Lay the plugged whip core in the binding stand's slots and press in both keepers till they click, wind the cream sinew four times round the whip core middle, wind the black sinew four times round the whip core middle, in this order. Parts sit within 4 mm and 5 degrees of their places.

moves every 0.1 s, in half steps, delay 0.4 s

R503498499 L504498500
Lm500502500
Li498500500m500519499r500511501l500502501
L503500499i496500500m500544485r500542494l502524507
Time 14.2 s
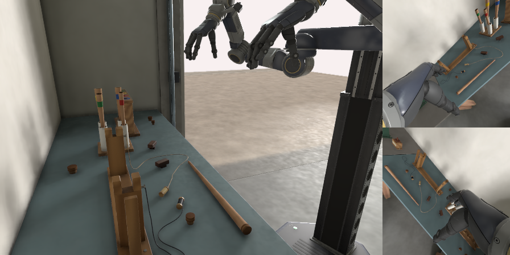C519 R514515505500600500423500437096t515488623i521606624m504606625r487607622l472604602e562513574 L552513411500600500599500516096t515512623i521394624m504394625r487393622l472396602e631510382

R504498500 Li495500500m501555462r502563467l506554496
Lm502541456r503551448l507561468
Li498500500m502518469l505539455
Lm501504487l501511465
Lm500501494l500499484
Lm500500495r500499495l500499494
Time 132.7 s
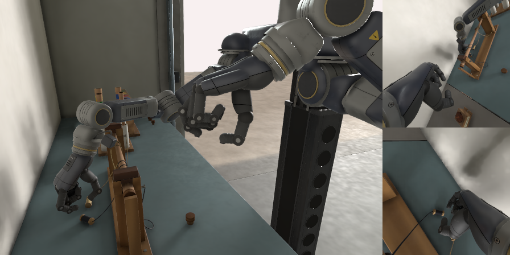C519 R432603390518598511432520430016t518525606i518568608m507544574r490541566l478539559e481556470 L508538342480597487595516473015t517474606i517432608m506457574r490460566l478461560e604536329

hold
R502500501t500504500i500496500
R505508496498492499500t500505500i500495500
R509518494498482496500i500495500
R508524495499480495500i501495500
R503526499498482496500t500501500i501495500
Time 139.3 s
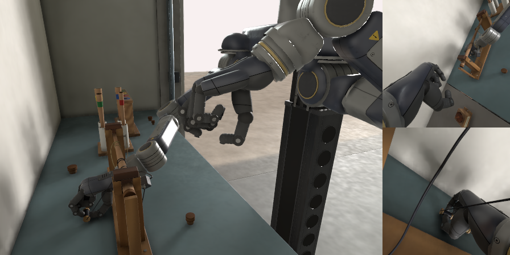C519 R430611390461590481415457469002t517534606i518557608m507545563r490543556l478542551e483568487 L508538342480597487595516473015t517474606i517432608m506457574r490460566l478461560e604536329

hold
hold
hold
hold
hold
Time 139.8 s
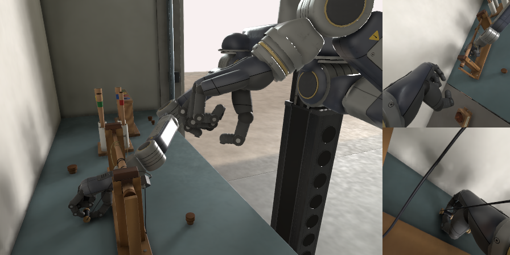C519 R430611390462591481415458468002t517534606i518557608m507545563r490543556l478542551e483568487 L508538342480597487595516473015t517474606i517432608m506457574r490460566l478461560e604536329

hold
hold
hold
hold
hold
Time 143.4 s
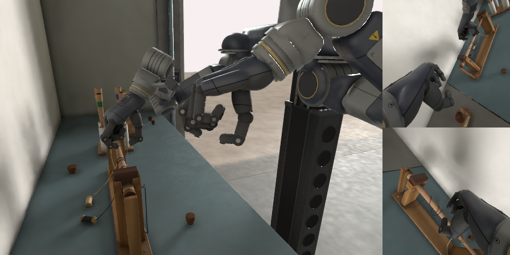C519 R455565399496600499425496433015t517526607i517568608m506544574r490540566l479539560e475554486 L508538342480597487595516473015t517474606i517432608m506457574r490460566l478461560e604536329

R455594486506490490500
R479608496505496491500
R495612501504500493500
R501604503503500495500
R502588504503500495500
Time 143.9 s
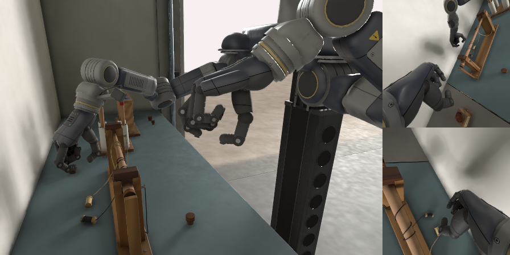C519 R433576390509599509440513421015t517526607i517568608m506544574r490540566l478539560e474545476 L508538342480597487595516473015t517474606i517432608m506457574r490460566l478461560e604536329

R502564504e508512491
R503542502501500498500
R502518504
R503504502
hold
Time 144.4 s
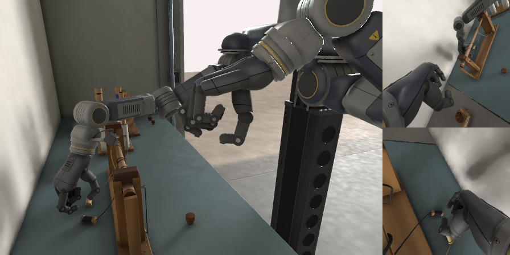C519 R432603390516598513442520421015t517526607i517568608m506544574r490540566l478539560e479553471 L508538342480597487595516473015t517474606i517432608m506457574r490460566l478461560e604536329

hold
R507508500499492497500t500505500i500495500
R514518497501482494500
R511526497500478493500i500495500
R505526499499480495500t500502500i500495500
R503518502i500495500
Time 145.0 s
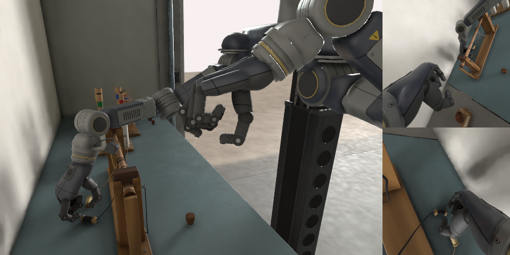C519 R432607390517598513443521420015t517526607i517568608m506544574r490540566l479539560e480554470 L508538342480597487595516473015t517474606i517432608m506457574r490460566l478461560e604536329

Rt500502500i500495500
R501502505500500500500t500503500i500495500
Rt501504500i501495500
Rt500500499i500498499
Rt501504497i501495497m500500498r500501498l500500498
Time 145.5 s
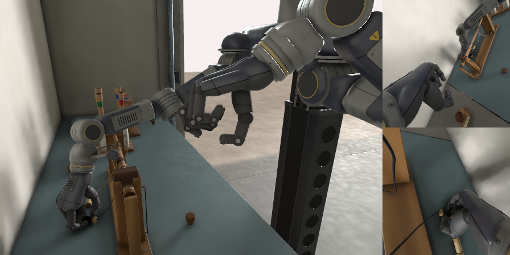C519 R434613388519597516456523413006t517531607i518560608m506544574r490540566l479539560e481553465 L508538342480597487595516473015t517474606i517432608m506457574r490460566l478461560e604536329

R502504504t501508495i502493495m500500497r500500497l501500497
R502502504i502492495m500500497
Rt500509496i501491496m500500497r500500497l501501497
Ri501491496m500500497r500500497
Rm500500497l500500498
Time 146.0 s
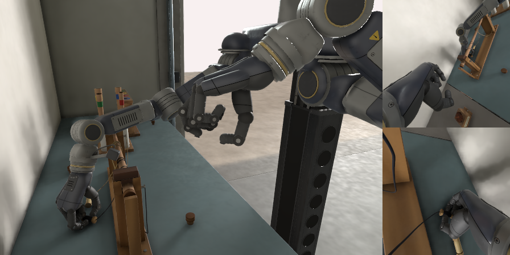C519 R434613389519597516456523413003t518533606i518557608m506544573r490540565l478539559e482553465 L508538342480597487595516473015t517474606i517432608m506457574r490460566l478461560e604536329

Rm500500497r500500497l500500498
hold
Rm500500497r500501497l500501498
R501502503
R491500499498504503500m500500497r500501498l500501498
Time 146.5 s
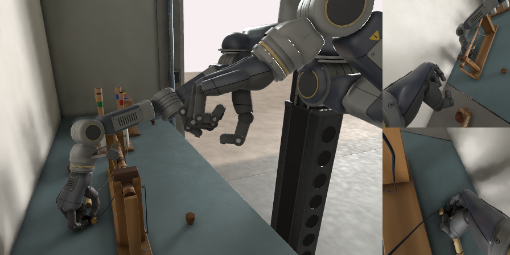C519 R434613389519597516456523413001t518534606i519557608m506544568r490540561l479540555e482553465 L508538342480597487595516473015t517474606i517432608m506457574r490460566l478461560e604536329

R479498496495508509500
R469496493493510512500
R462492489489510514500m500501499r500501499l500501499
R455488486487514518500
R447486484486518522500
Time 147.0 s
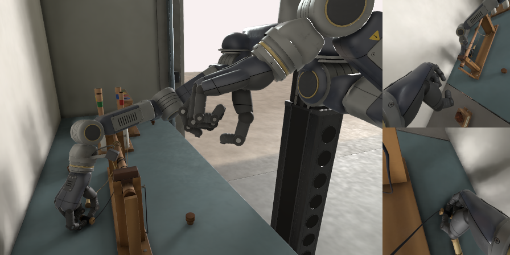C519 R432613388517597514454521414001t518534606i519557608m506544564r490541557l478541552e482553465 L508538342480597487595516473015t517474606i517432608m506457574r490460566l478461560e604536329

R440482482485520524500
R441474485485522524500
R458456496489524519500
R482436506492524509500
R502416513498522499500e477478526
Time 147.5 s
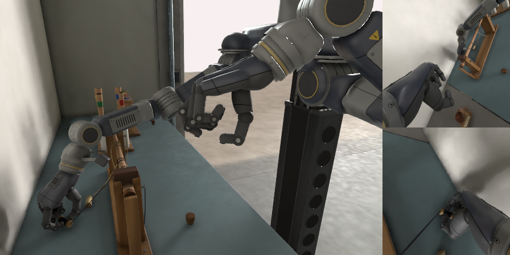C519 R419611383502600502441503419002t518534606i519557608m506545563r490542556l478542551e482552464 L508538342480597487595516473015t517474606i517432608m506457574r490460566l478461560e604536329

R517400515502518492500
R527394514506516490500
R530394512506514490500
R533394511504512490500
R539396510501512494500
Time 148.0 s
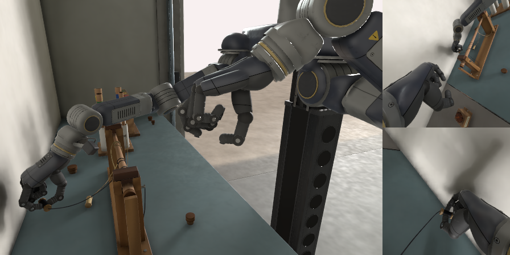C519 R411594383493600497426492434002t518534606i519557608m506545563r490542556l478542551e479548467 L508538342480597487595516473015t517474606i517432608m506457574r490460566l478461560e604536329

R544398508501510498500i502490494r499501500e492458502
R551402508499508502500e490460508
R565414512495506504500
R578428518494504506500
R589446527493502507500
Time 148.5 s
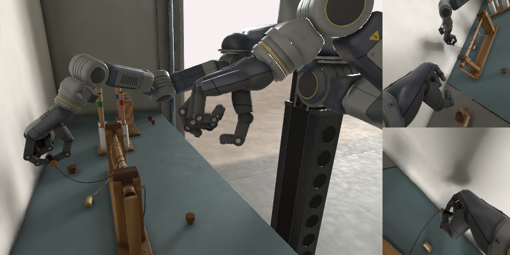C519 R420566385499600500417499444002t518534606i519557608m506545563r490542556l478542551e475538469 L508538342480597487595516473015t517474606i517432608m506457574r490460566l478461560e604536329

R600464533493498507500
R604482538491496506500e494520534
R605492539492494505500e497520528
R605502539494494506500e500526523
R605510539491494506500e503530518
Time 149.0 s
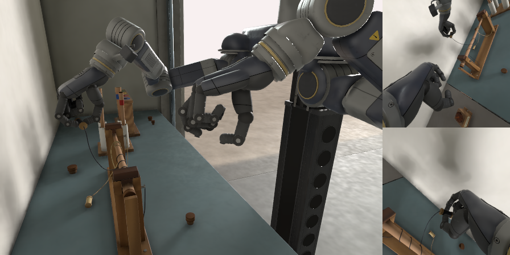C519 R440546389492600495415491448002t518534606i520557608m506545563r489543556l478542551e472534475 L508538342480597487595516473015t517474606i517432608m506457574r490460566l478461560e604536329

R603524539491496506500e505534515
R596538538493500507500e507536507
R586556536493504507500
R573574530493508507500
R554590523495512509500
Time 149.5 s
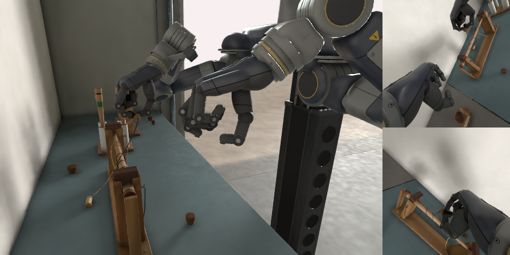C519 R468546399485598486419480445002t518534606i520557608m506545563r489543556l478542551e471541483 L508538342480597487595516473015t517474606i517432608m506457574r490460566l478461560e604536329

R538600519495516509500e519552511
R520606513495518509500e522548514
R504606509496518510500e524548515
R487604502496518510500t501507497e521542515
R472600497496518510500e519534514
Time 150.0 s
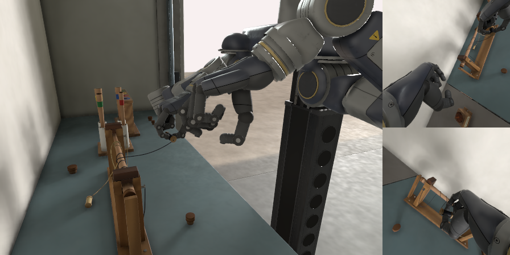C519 R487565407476595481417469454002t518534606i520557608m506545563r489543556l478542551e475554485 L508538342480597487595516473015t517474606i517432608m506457574r490460566l478461560e604536329

R450588490495516511500e513522513
R431570483494512513500e505510510
R416544477495508511500e498496508
R406522473495504511500e490486505
R400508472495500511500e486480503
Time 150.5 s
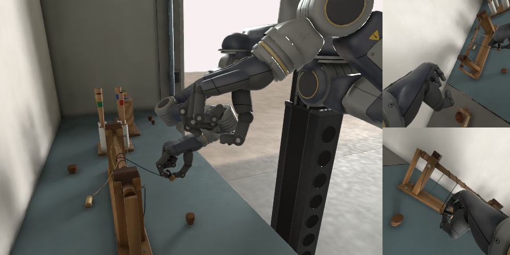C519 R483594407464591482414460470002t518534606i520557608m506545563r489543556l478542551e481565489 L508538342480597487595516473015t517474606i517432608m506457574r490460566l478461560e604536329

R398502471496498510500e487478499
R397500470496498510500e487478494
R401502470496496510500e490480489
R411502473497494505500e490482489
R426506478500494500500e493484489
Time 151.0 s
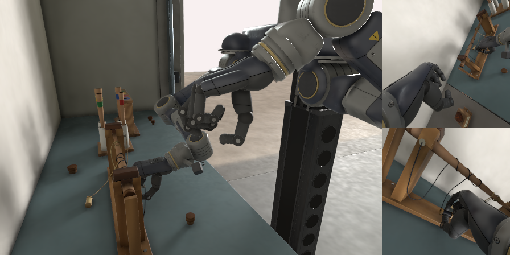C519 R458603399453586481417449476002t519534606i520557608m506545563r489543556l478542551e480564490 L508538342480597487595516473015t517474606i517432608m506457574r490460566l478461560e604536329

R447514484501494494500e496488488
R465520488504494486500
R481522493506496483500
R490522496506498483500
hold
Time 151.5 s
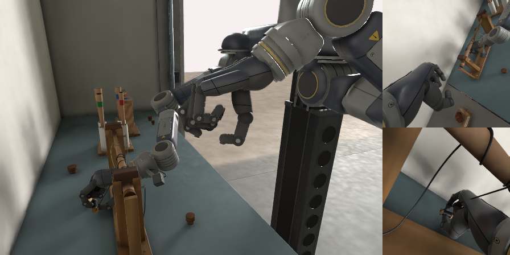C519 R434606392450584478420446473002t519534606i520557608m506545563r489543556l478542551e477559488 L508538342480597487595516473015t517474606i517432608m506457574r490460566l478461560e604536329

R499502502t500510496
hold
R501502503500500500500
hold
hold
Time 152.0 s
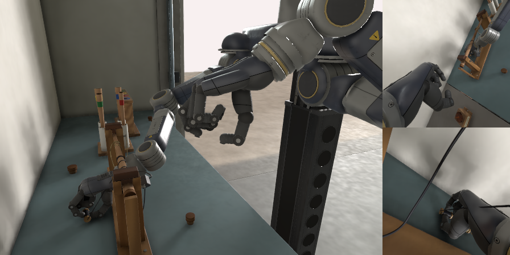C519 R430611390462590481415457469002t519534606i520557608m506545563r489543556l478542551e477558486 L508538342480597487595516473015t517474606i517432608m506457574r490460566l478461560e604536329

hold
hold
hold
hold
hold
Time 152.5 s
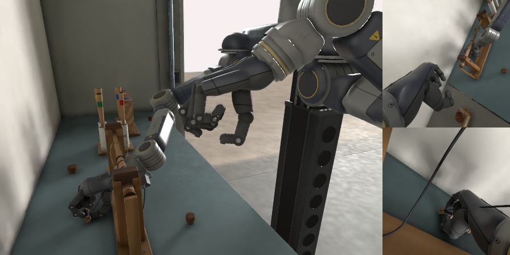C519 R430611390462591481415458468002t518534606i520557608m506545563r489543556l478542551e477558486 L508538342480597487595516473015t517474606i517432608m506457574r490460566l478461560e604536329

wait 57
R501498503i500490495
R501494503499500502500t500505497i500494496m500500503r500500502l500499501
R501490503498500508500t499498499i499504498m500499506r500499504l501498505
R502486504495500511500t499492500i499510499m500499510r501498508l501497506
R503482502496502514500t499491501i498511500m500499508l501498506
R505476503498502518500m500500506
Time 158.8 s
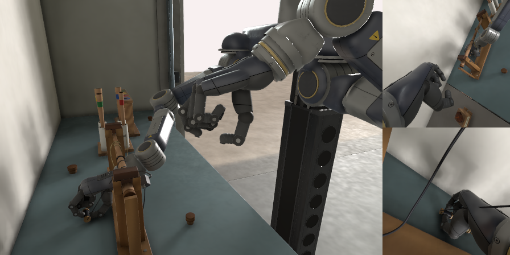C519 R430611390462591481415458468002t518534606i518557608m506545563r489543556l478542551e477557486 L508538342480597487595516473015t517474606i517432608m506457574r490460566l478461560e604536329

R518470509498504522500t500498500i500503500r500500502e499498497
R533468515498504522500r500500502l500500502
R557474526501502510500i500499500
R580484537503500495500e500510526
R593488540505500484500e500508526
